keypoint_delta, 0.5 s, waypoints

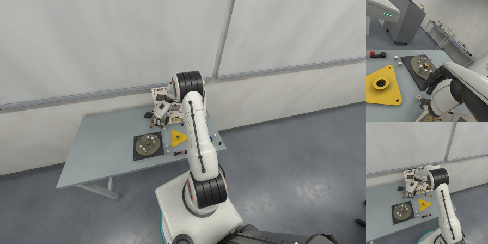R -150 744 588, -4 100 -4, -74 -6 -67, 21, tips 22 46 176, 34 88 178, 9 88 178, -14 57 94, -30 55 84. Camera 804, 0 77 64, 100 0 0

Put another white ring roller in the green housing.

R503533495501501502495500495t500500500i499501500r500500499l500500500
